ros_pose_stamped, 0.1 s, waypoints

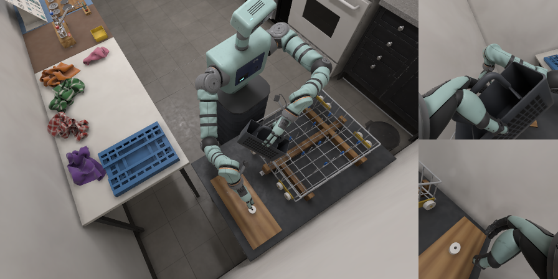R 573 -435 1059, 3 6 -100, 99 -15 2, 45, tips 13 11 105, 20 68 105, 5 69 105. L 449 -212 1183, -24 -35 -91, -51 84 -19, 70, tips 13 2 105, 20 -81 105, 5 -81 106. Base. Camera 714 -620 2101, -41 20 -89, 60 79 -10
right_pose: {position: {x: 0.5733, y: -0.4353, z: 1.0591}, orientation: {x: -0.758, y: -0.651, z: -0.033, w: 0.013}}
right_gripper: {position: 0.0449}
right_thumb: {thumb_x: 0.0126, thumb_y: 0.0107, thumb_z: 0.1046}
right_index: {index_x: 0.0200, index_y: 0.0678, index_z: 0.1053}
right_middle: {middle_x: 0.0049, middle_y: 0.0686, middle_z: 0.1052}
left_pose: {position: {x: 0.4488, y: -0.2121, z: 1.1829}, orientation: {x: 0.248, y: -0.944, z: 0.141, w: 0.163}}
left_gripper: {position: 0.0704}
left_thumb: {thumb_x: 0.0128, thumb_y: 0.0017, thumb_z: 0.1049}
left_index: {index_x: 0.0199, index_y: -0.0814, index_z: 0.1054}
left_middle: {middle_x: 0.0054, middle_y: -0.0812, middle_z: 0.1055}
base: {forward: 0.0000, left: 0.0000, turn_left: 0.000}

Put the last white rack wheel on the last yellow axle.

right_pose: {position: {x: 0.5904, y: -0.4241, z: 1.0071}, orientation: {x: -0.750, y: -0.658, z: 0.043, w: -0.048}}
right_gripper: {position: 0.0448}
right_thumb: {thumb_x: 0.0127, thumb_y: 0.0105, thumb_z: 0.1045}
right_index: {index_x: 0.0199, index_y: 0.0676, index_z: 0.1054}
right_middle: {middle_x: 0.0050, middle_y: 0.0681, middle_z: 0.1051}
left_pose: {position: {x: 0.4471, y: -0.1833, z: 1.1806}, orientation: {x: 0.157, y: -0.976, z: 0.097, w: 0.118}}
left_gripper: {position: 0.0554}
left_thumb: {thumb_x: 0.0141, thumb_y: -0.0233, thumb_z: 0.1049}
left_index: {index_x: 0.0191, index_y: -0.0683, index_z: 0.1065}
left_middle: {middle_x: 0.0054, middle_y: -0.0691, middle_z: 0.1054}
base: {forward: 0.0003, left: -0.0006, turn_left: 0.001}
